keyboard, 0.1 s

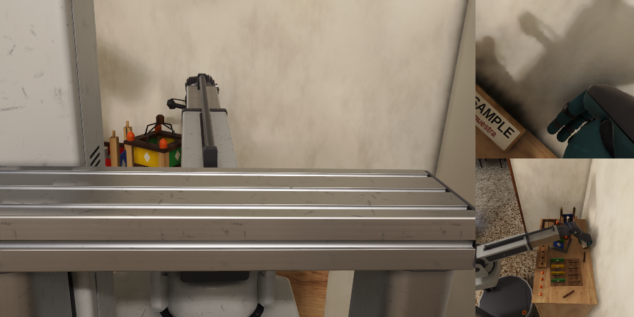R -103 421 1331, -1 100 -1, 9 1 100, 36, tips 15 22 122, 21 73 123, 4 73 123, -12 74 119, -27 75 108. Base. Camera 1492, 1 33 95, 100 -3 0

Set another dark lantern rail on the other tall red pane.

> d11 f18 w2
